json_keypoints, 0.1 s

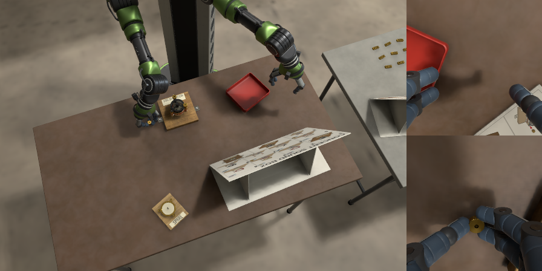R 490 13 17, 0 0 -100, -83 56 0, 5, tips 0 -12 145, 12 10 146, -12 10 147. L 245 516 139, 0 0 -100, 25 97 0, 75, tips 0 47 145, 12 -45 147, -12 -45 147. Base. Camera 1039 414 1341, -38 -12 -92, -27 96 -1
{"right": {"points": [490.3, 12.2, 136.5, 500.6, 5.4, 16.5, 479.7, 19.7, 16.6], "thumb": [0.0, -12.3, 145.0], "index": [11.5, 10.2, 146.5], "middle": [-11.5, 10.0, 146.5]}, "left": {"points": [245.0, 516.6, 259.4, 257.0, 562.3, 139.3, 233.4, 470.5, 139.4], "thumb": [0.0, 46.5, 145.4], "index": [11.5, -45.3, 146.6], "middle": [-11.5, -45.3, 146.6]}, "base": [0.0, 0.0, 0.000]}

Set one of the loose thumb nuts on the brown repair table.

{"right": {"points": [490.0, 12.3, 134.6, 497.9, 6.7, 14.6, 481.5, 18.2, 14.6], "thumb": [0.0, -9.8, 143.5], "index": [11.5, 6.7, 145.0], "middle": [-11.5, 6.5, 145.0]}, "left": {"points": [245.7, 516.6, 259.3, 257.6, 562.3, 139.3, 234.0, 470.6, 139.4], "thumb": [0.0, 46.8, 145.4], "index": [11.5, -45.4, 147.0], "middle": [-11.5, -45.4, 147.0]}, "base": [0.1, 0.1, 0.000]}
